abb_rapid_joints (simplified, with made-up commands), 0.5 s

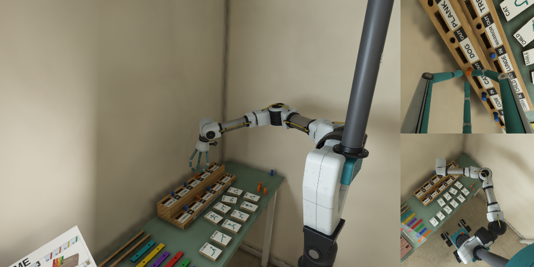R joints 93 30 -106 81 85 -66 -76, 744 -160 143, 23 3 -97, -62 78 -12, 26, tips 0 -19 199, 17 9 199, -18 10 200. Torso joints 392. Base. Camera -147 762 847, 64 -68 -35, -73 -68 0
MoveAbsJ [93.5,30.0,-106.5,80.6,84.7,-65.7,-76.3], v10, fine, tool0;
g_MoveTo 26.4;
Set_thumb [0.0,-19.4,198.9];
Set_index [16.7,9.4,199.4];
Set_middle [-17.7,9.6,199.8];
Set_torso [391.9];
Set_base [0.0,0.0,0.0];

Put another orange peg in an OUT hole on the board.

MoveAbsJ [97.4,47.6,-108.6,101.8,79.8,-65.8,-72.1], v200, fine, tool0;
g_MoveTo 27.0;
Set_thumb [0.0,-19.5,198.9];
Set_index [17.5,9.8,199.4];
Set_middle [-17.8,9.8,199.8];
Set_base [0.0,0.1,0.0];
